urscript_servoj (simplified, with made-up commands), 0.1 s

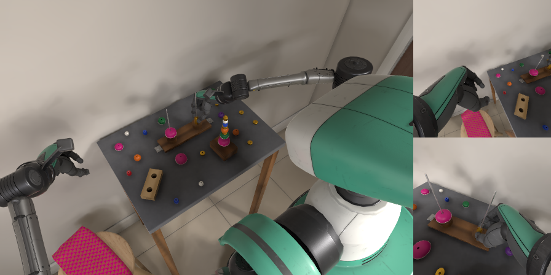R joints 92 37 -90 97 -126 50 -100, 604 -9 60, 0 41 -91, 100 0 0, 5, tips 16 32 124, 16 58 125, 7 45 64, -10 42 57, -22 41 52. L joints 63 87 -37 98 105 -63 17, 528 390 221, 1 -42 -91, -100 0 -1, 13, tips 15 -27 124, 15 -66 125, 6 -44 74, -10 -40 66, -22 -39 59. Torso joints 191. Base. Camera 39 348 841, 48 -34 -81, -59 -81 -1
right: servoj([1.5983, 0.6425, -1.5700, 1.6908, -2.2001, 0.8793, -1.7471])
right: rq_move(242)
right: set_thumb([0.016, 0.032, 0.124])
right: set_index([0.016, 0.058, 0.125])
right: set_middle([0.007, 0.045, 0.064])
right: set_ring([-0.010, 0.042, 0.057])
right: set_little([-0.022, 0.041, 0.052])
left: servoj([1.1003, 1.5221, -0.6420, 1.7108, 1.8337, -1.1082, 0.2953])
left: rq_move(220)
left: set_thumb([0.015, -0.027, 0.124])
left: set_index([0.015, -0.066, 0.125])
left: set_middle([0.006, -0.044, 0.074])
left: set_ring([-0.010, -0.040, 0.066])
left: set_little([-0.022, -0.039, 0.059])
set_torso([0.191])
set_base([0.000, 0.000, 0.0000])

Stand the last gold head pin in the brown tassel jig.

right: servoj([1.5867, 0.6411, -1.5748, 1.6874, -2.2144, 0.8705, -1.7404])
right: rq_move(255)
right: set_thumb([0.016, 0.038, 0.122])
right: set_index([0.017, 0.053, 0.123])
right: set_ring([-0.010, 0.041, 0.058])
right: set_little([-0.021, 0.040, 0.053])
left: servoj([1.1010, 1.5193, -0.6417, 1.7086, 1.8318, -1.1106, 0.2955])
left: set_index([0.015, -0.066, 0.126])
left: set_little([-0.021, -0.040, 0.059])
set_base([0.000, 0.000, -0.0001])
